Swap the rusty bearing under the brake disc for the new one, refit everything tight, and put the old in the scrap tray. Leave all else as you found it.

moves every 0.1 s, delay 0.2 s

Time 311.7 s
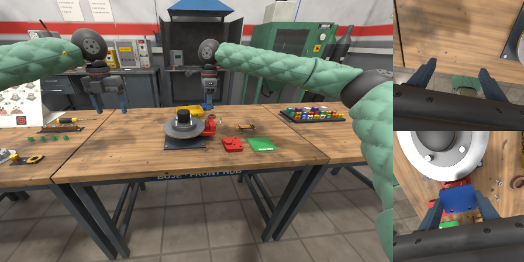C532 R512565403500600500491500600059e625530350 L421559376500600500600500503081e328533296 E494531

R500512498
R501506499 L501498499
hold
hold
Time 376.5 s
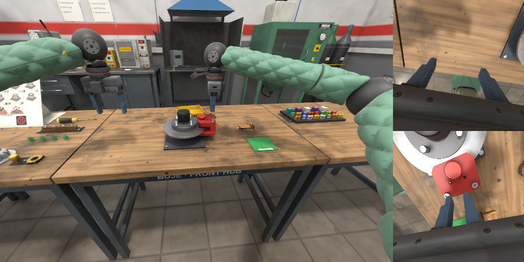C532 R519567401500600500495500600020e631535348 L421559376500600500600500503081e328533296 E494531

R501499493500447500500e499512503
R501500493500448500500e499512503
R501501493500448500500e499512503
R501501493500448500500e498511503
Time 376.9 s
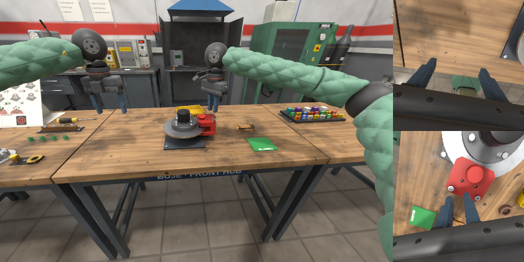C532 R519567398500600500427500569020e632538348 L421559376500600500600500503081e328533296 E494531

R501501494500447500500e498510503
R501501494500448500500e498511503
R501501494500450500500e498511503
R501502495500456500500e498511503
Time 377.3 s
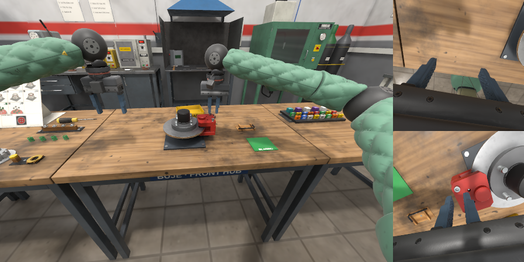C532 R519568396500600500400500499020e633541348 L421559376500600500600500503081e328533296 E494531

R501502497500465500500e499508502
R502503497500475500500
R501504497500484500500
hold
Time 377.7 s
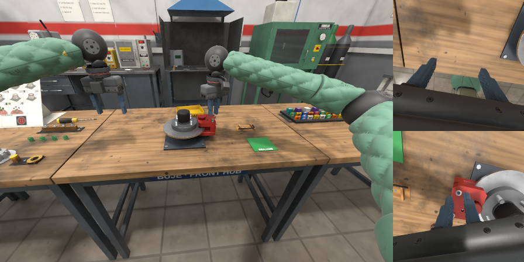C532 R519570395500600500417500444020e633544349 L421559376500600500600500503081e328533296 E494531

R501500499500498500500
hold
hold
R501501499
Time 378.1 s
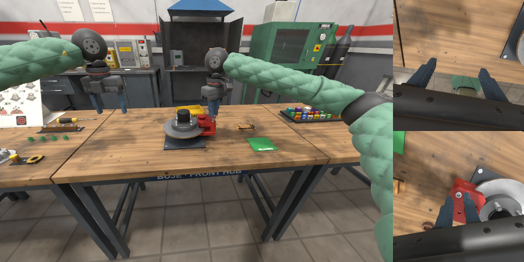C532 R519571394500600500423500436020e633545349 L421559376500600500600500503081e328533296 E494531

R501505500
R501508500
R500508499
R500507498
R501505499
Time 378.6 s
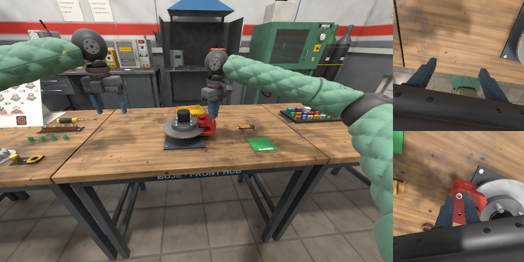C532 R519573395500600500423500436020e633546349 L421559376500600500600500503081e328533296 E494531

R501503499
hold
hold
R501498500500500501480
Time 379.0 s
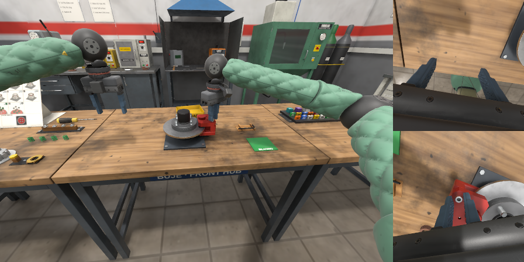C532 R519576394500600500423500436020e634548349 L421559376500600500600500503081e328533296 E494531

hold
hold
hold
hold
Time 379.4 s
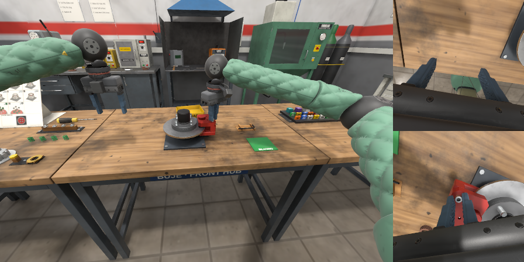C532 R519576395500600500423499436012e634548349 L421559376500600500600500503081e328533296 E494531

hold
hold
R501499499501504500500
R501499499500522500500
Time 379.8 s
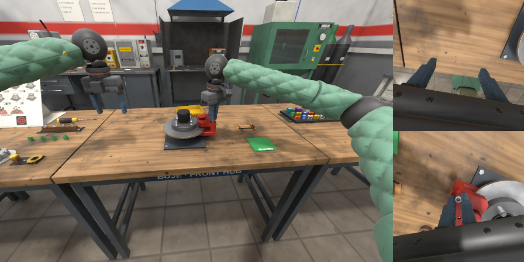C532 R519576395500600500423499436012e634548349 L421559376500600500600500503081e328533296 E494531

R501499499500542500500e496497502
R501499499500552500500
R501500499500554500500e498497501
R501500499500554500500
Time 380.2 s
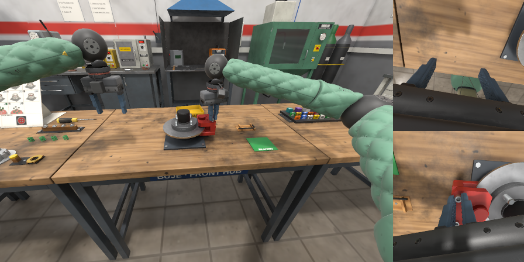C532 R519576395500600500404500472012e634547348 L421559376500600500600500503081e328533296 E494531

R501500499500555500500e497494501
R500500499500555500500
R500500499500555500500
R500500499500554500500e498497501
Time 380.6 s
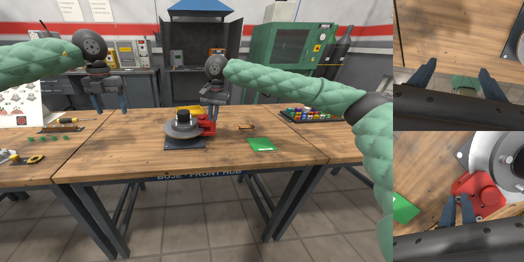C532 R519576395500600500413500549012e634544348 L421559376500600500600500503081e328533296 E494531

R500500499500555500500
R500500499500555500500
R500500500500555500500e498496501
R500500500500555501500
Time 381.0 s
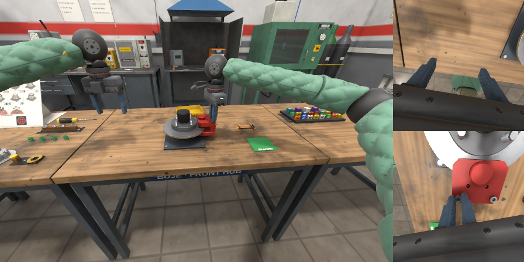C532 R519576395500600500474500596012e634542347 L421559376500600500600500503081e328533296 E494531

R500500500500555501500e497496501
R500500500500555500500
R500500500500555500500e497495501
R500500500501555500500
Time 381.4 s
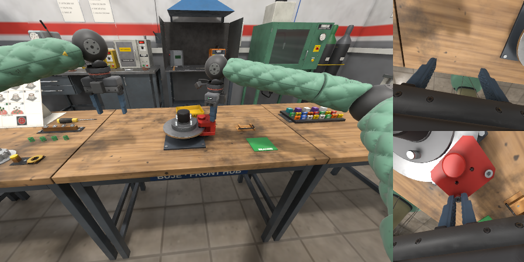C532 R519576395500600500551500586012e635539347 L421559376500600500600500503081e328533296 E494531

R500500501501555500500e497494501
R500500501501554500500
R500500501501554500500e497495501
R500500501501555500500
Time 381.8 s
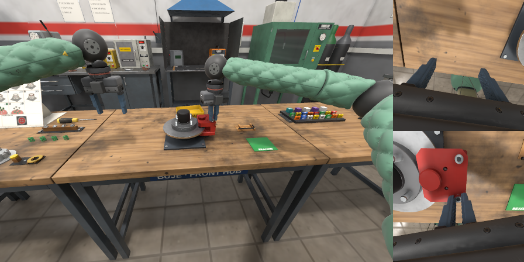C532 R519576394500600499597500524012e635536346 L421559376500600500600500503081e328533296 E494531

R501500501501555500500e498494500
R501500501501554500500
R501500501501555500500e497493500
R501500501501555500500
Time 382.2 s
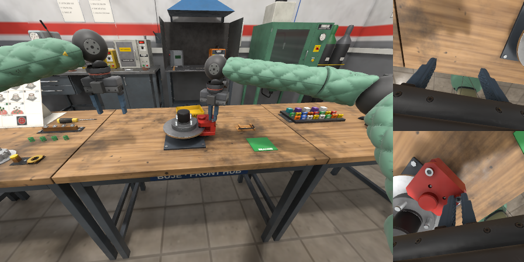C532 R519576394500600499585500448012e635533345 L421559376500600500600500503081e328533296 E494531

R501500501501551500500e497493500
R501500500501532500500
R501500500501512500500
hold
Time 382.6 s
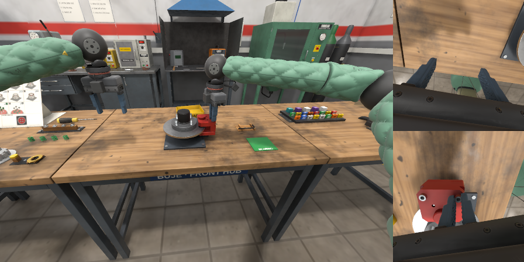C532 R519576395500600500527500404012e635528344 L421558376500600500600500503081e328533296 E494531

R501500500500500500500
hold
R501500500501499500510
R501500500501499500508
hold
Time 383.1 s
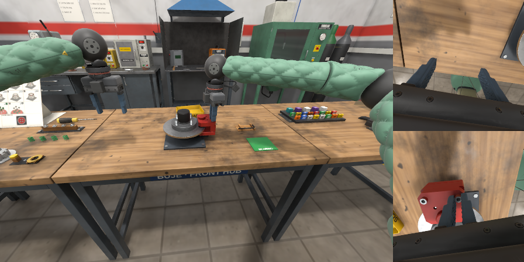C532 R519576395500600500522500402012e635528344 L421558376500600500600500503081e328533296 E494531

hold
R501498499500496500500
R501498498500478500500
R501498498500457500500e497510505
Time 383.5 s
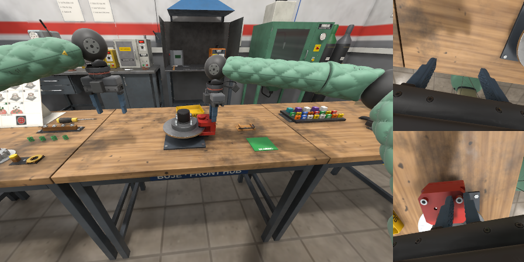C532 R519576395500600500523500403020e635528344 L421558376500600500600500503081e328533296 E494531

R501499499500446500500
R501499500500446500500e497511505
R501500499500446500500
R501498499500445500500e496510505
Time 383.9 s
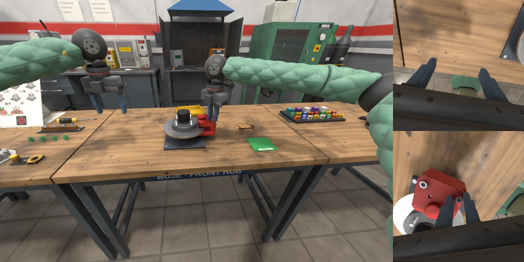C532 R519576395500600500575500434020e635531345 L421559376500600500600500503081e328533296 E494531

R501498499500444500500
R500498499500445500500
R500499499500445500500e496510505
R501500499500445500500
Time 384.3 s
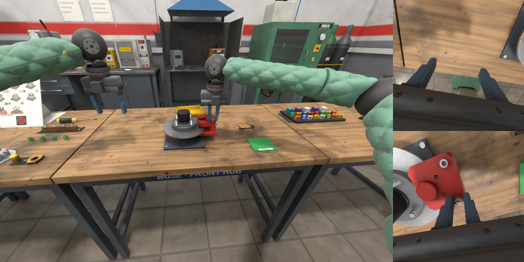C532 R519576395500600500600500508020e635534345 L421559376500600500600500503081e328533296 E494531

R501499499500446500500
R501499499500444500500e497511504
R501498499500445500500
R501498499500445500500e496508504
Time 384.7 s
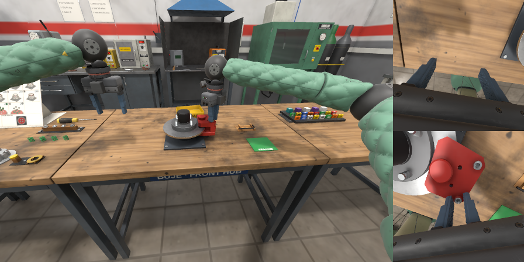C532 R519576395500600500563500577020e635538346 L421559376500600500600500503081e328533296 E494531

R500499499500445500500
R501499499500445500500
R501499499500445500500e498510503
R501498499501445500500
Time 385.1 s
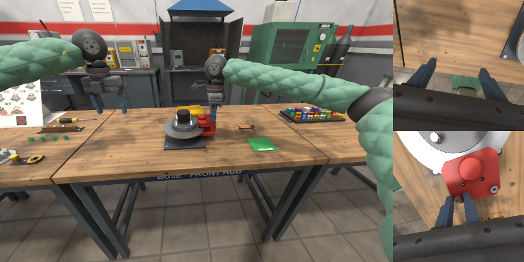C532 R519576395500600500488500599020e635541347 L421559376500600500600500503081e328533296 E494531

R501498499501445500500e497507503
R501498499500446500500
R501498499500445500500
R500500499500445500500e495508504
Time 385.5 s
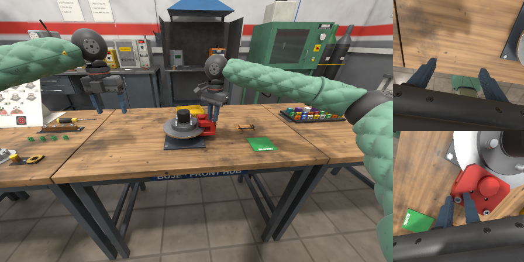C532 R519576395500600500420500560020e634544348 L421559376500600500600500503081e328533296 E494531

R500499499500445500500
R501498499500445500500
R501498499500444500500e497509503
R501499499500448500500
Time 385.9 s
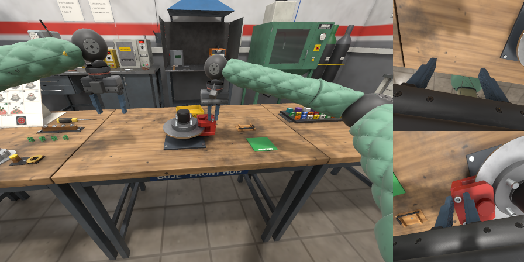C532 R519576395500600500401500484020e634546348 L421559376500600500600500503081e328533296 E494531

R501498499500467500500
R501499499
hold
R501499499500500500480
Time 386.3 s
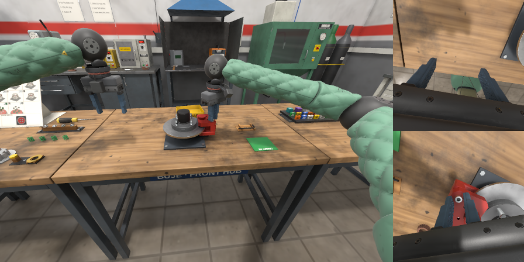C532 R519576395500600500427500432020e633548349 L421558376500600500600500503081e328533296 E494531

hold
hold
hold
R501499499500504500500
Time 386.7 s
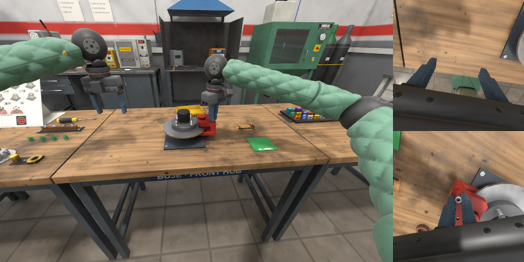C532 R519576394500600500427500431012e633548349 L421558376500600500600500503081e328533296 E494531

R501499499500522500500e498497501
R501499499501543500500
R501499499501554500500
R501499499500555500500e498497501
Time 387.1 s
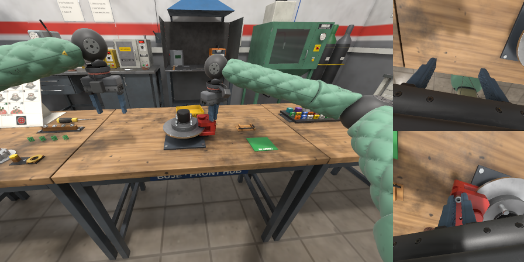C532 R519576394500600500414500449012e633547349 L421558376500600500600500503081e328533296 E494531

R501499499500555500500
R501499499500555500500
R501499499500555500500e498497501
R500499499500555500500
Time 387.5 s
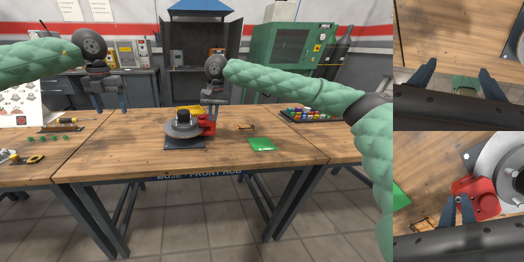C532 R519576395500600500404500526012e634545348 L421558376500600500600500503081e328533296 E494531

R500499499500554500500e498496501
R500499499500555500500
R500499499500555500500e497494501
R500499500500556500500
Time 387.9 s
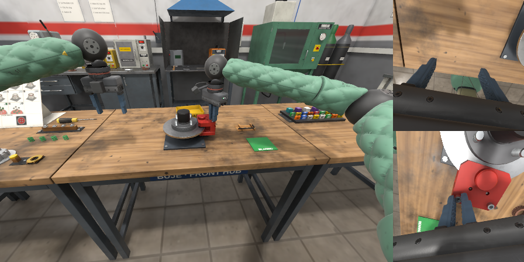C532 R519576394500600500451500587012e634543348 L421559376500600500600500503081e328533296 E494531

R500499500501556500500
R500499500501556500500e498497501
R500499500501556501500
R500499500501556501500e498494500
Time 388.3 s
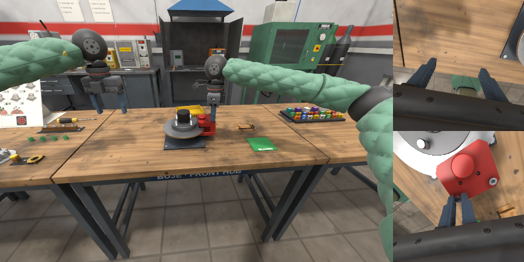C532 R519576394501600500529500596012e634540347 L421559376500600500600500503081e328533296 E494531

R500499500500555500500
R500499500500556500500e497494501
R500499500501554500500
R500499500501555500500e497495501
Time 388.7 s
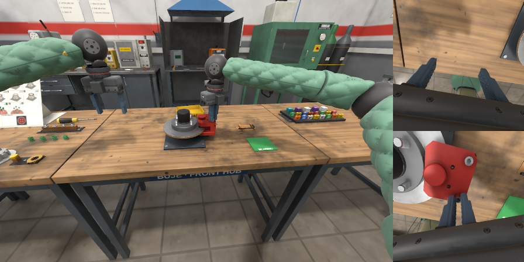C532 R519576394500600499590500544011e635537346 L421559376500600500600500503081e328533296 E494531

R501499500500556500500
R501499500500555500500e497492500
R501499500501555500500
R501499500501556500500
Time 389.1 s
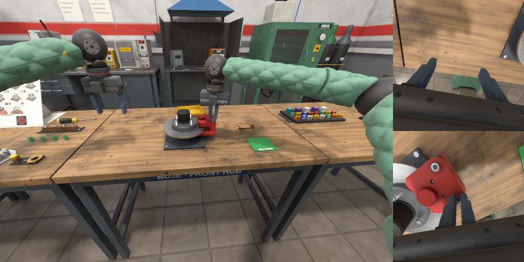C532 R519576394500600499594500467011e635534346 L421559376500600500600500503081e328533296 E494531

R501499500501555500500e496494501
R501499500500552500500
R501499500500534500500
hold
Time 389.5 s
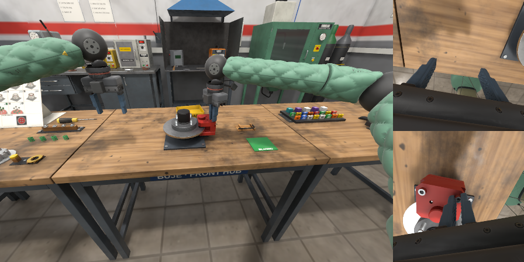C532 R519576394500600500542500409011e635530344 L421559376500600500600500503081e328533296 E494531

R501499500501502500500
hold
R501499500501500500510
hold
hold
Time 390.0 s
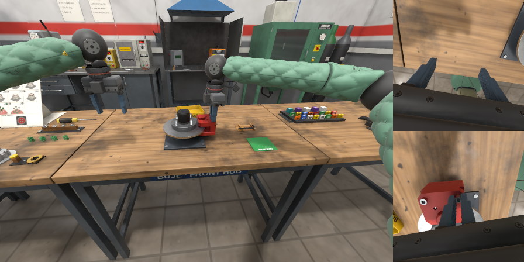C532 R519576394500600500522500403011e635529344 L421559376500600500600500503081e328533296 E494531

hold
R501499499500496500500
R501498499500477500500e496504504
R500498499500457500500
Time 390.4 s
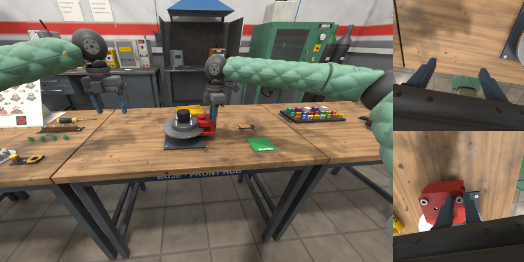C532 R519576395500600500523500403021e635529344 L421559376500600500600500503081e328533296 E494531

R500499499500447500500
R501500499500445500500e497512505
R501499499500444500500
R501498498500445500500
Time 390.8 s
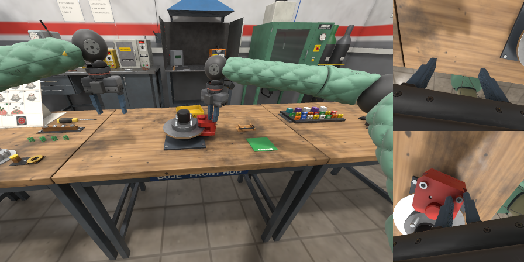C532 R519577395500600500575500433021e635531345 L421559376500600500600500503081e328533296 E494531

R501499498500444500500e496511505
R501498499500444500500
R500498499500445500500e497509504
R500499499500444500500
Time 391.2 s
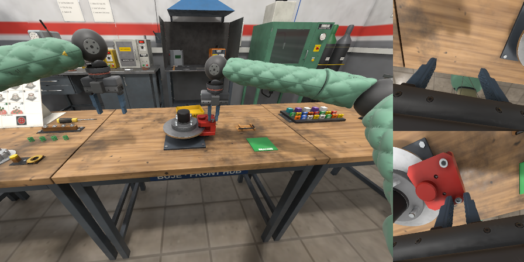C532 R519576394500600500600500507021e635535345 L421559376500600500600500503081e328533296 E494531

R501499499500445500500
R501499500500445500500e497510504
R501499499500446500500
R501498499500445500500e496508504
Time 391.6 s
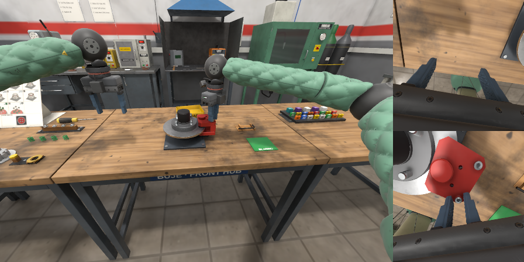C532 R519576394500600500563500577021e635538346 L421558376500600500600500503081e328533296 E494531

R501499499500445500500
R501499499500444500500e496508504
R501499499500444500500
R501498499500445501500
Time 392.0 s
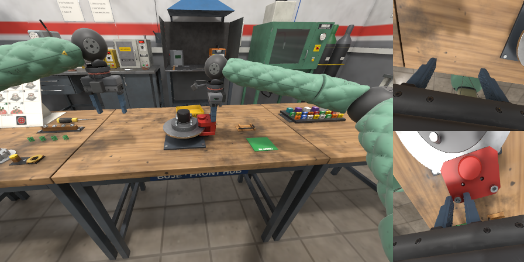C532 R519576395500600500489500599021e635541347 L421558376500600500600500503081e328533296 E494531

R501499499500445501500e496511504
R501499499501444500500
R500499499501445500500e495508504
R500499499500445500500
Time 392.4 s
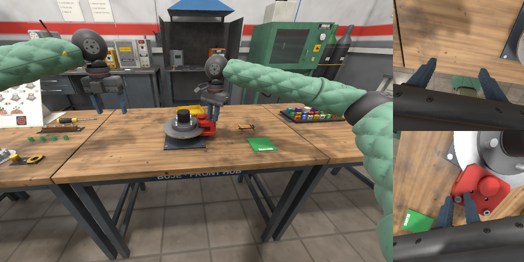C532 R519576395500600500420500560021e634544348 L421559376500600500600500503081e328533296 E494531

R501498499500445500500e497508503
R501498499500446500500
R501499499500445500500e496506503
R501500499500448500500
